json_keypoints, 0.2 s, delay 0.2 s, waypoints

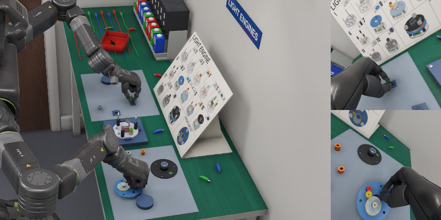R 458 -310 23, 0 0 -100, 99 -12 0, 0, tips 16 38 124, 16 56 125, 6 44 67, -10 41 60, -21 40 54. L 543 152 29, 12 1 -99, -98 -14 -12, 0, tips 15 -38 124, 16 -55 126, 7 -43 74, -10 -40 66, -22 -39 59. Base. Camera 163 -1469 1246, 24 76 -60, 97 -25 8
{"right": {"points": [457.9, -309.8, 143.4, 448.0, -308.7, 23.4, 467.8, -311.0, 23.4], "thumb": [15.9, 38.2, 124.3], "index": [16.1, 55.9, 125.4], "middle": [6.5, 43.8, 67.2], "ring": [-9.7, 41.0, 60.2], "little": [-21.2, 40.3, 54.1]}, "left": {"points": [528.3, 150.6, 148.2, 533.1, 150.4, 27.8, 552.7, 153.2, 30.3], "thumb": [14.7, -37.8, 124.4], "index": [16.1, -55.4, 125.7], "middle": [6.6, -43.4, 74.3], "ring": [-9.8, -40.2, 65.7], "little": [-21.6, -38.9, 59.4]}, "base": [0.0, 0.0, 0.000]}

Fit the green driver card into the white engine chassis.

{"right": {"points": [458.1, -308.3, 143.7, 447.9, -308.2, 23.8, 467.7, -310.6, 23.7], "thumb": [16.5, 43.2, 122.5], "index": [16.1, 52.7, 124.0], "middle": [6.5, 43.9, 67.1], "ring": [-9.9, 40.0, 60.7], "little": [-21.5, 40.3, 53.8]}, "left": {"points": [527.3, 144.4, 163.2, 531.9, 145.4, 42.8, 551.5, 148.4, 45.3], "thumb": [15.3, -42.8, 122.7], "index": [17.0, -49.8, 124.0], "middle": [6.5, -43.4, 73.5], "ring": [-9.8, -40.2, 65.8], "little": [-21.4, -38.9, 59.5]}, "base": [0.1, 0.0, 0.000]}
